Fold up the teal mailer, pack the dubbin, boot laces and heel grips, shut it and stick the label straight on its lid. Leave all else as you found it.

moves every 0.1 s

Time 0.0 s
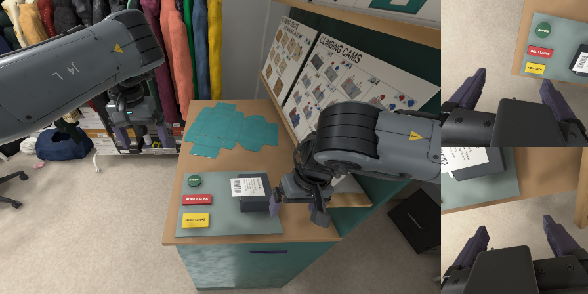C543 R545612307500600500600500502094e600528259 L447582342500600500600500502094e438523266 E498543

hold
R500499500 L500499500
R500495500e500495500 L500495500e500496500
R500491500e500490500 L500491500e499490500
R500487500e500486500 L500487501e499486500
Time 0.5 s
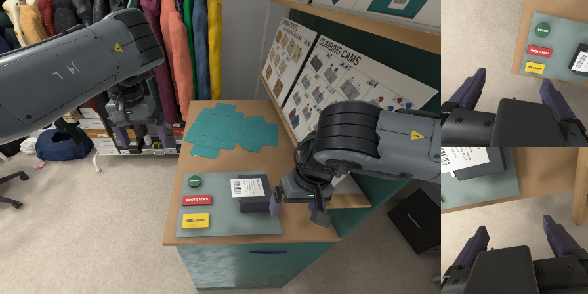C543 R545611307500600500600500502094e600527259 L447582342500600501600500502094e438522266 E498543

R500483500e500483501 L500483500e500483500
R500479500e500480500 L500478500e502480500
R500475500e500478499 L500475500e504480501
R500475500e499477499 L500475500e503479500
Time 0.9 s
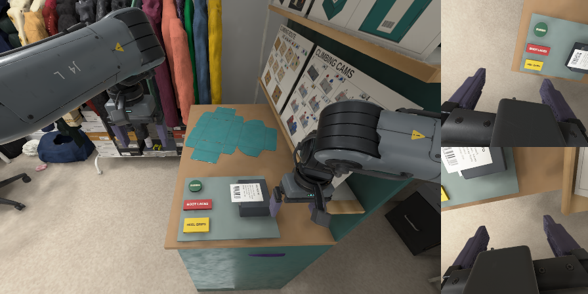C543 R545611307500600500600500502094e600528259 L447581342500600501600500502094e439523266 E498543

R500476500e499477500 L500477500e501479500
R500477500e500478500 L500477500e500478500
R500477500e500478500 L500477500e500478499
R500478500e499478500 L500478500e500478500
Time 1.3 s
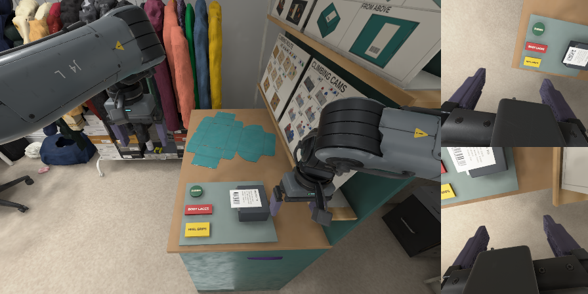C543 R545610307500600500600500502094e600528259 L447581341500600501600500502094e439523266 E498543

R500478500e499478500 L500478501e500478500
R500478500e500478500 L500478501e500478500
R500478501e500478500 L500478500e500478500
R500478500e500478500 L500478500e500478500
